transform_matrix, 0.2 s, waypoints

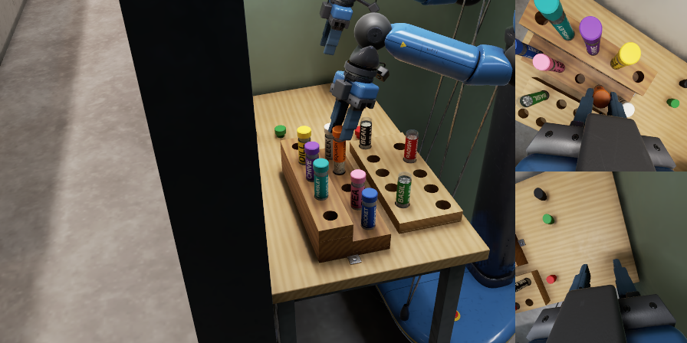R 342 -256 174, 29 -4 -96, -15 -99 0, 44. L 444 130 152, 34 11 -93, 31 -95 0, 29. Base. Camera 808 1117 832, -14 -79 -60, -97 23 -8
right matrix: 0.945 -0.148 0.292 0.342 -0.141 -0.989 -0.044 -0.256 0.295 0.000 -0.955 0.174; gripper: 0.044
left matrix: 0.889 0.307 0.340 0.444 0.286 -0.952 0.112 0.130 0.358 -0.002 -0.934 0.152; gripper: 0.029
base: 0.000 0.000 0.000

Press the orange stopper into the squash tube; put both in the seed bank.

right matrix: 0.948 -0.144 0.283 0.343 -0.139 -0.990 -0.039 -0.256 0.286 -0.002 -0.958 0.174
left matrix: 0.892 0.306 0.334 0.444 0.283 -0.952 0.116 0.130 0.353 -0.009 -0.935 0.144; gripper: 0.020
